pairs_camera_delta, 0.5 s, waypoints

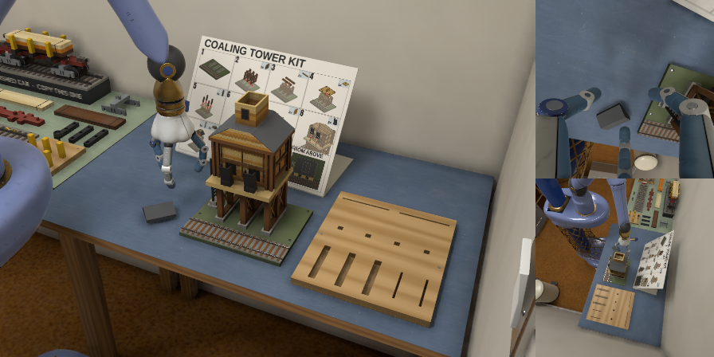R -200 -18 1222, -1 82 57, 78 36 -51, 76, tips 0 -46 147, 39 23 146, -40 23 146. Base. Camera 733, 1 -83 -56

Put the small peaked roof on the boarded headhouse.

position x=-1 y=+0 z=-1 rotation rx=+0.1 ry=+0.0 rz=-0.1 grip=+1 thumb thumb_x=+0 thumb_y=+0 thumb_z=+0 index index_x=+0 index_y=+0 index_z=+0 middle middle_x=+0 middle_y=+0 middle_z=+0 | base forward=-68 left=+7 turn_left=-0.3
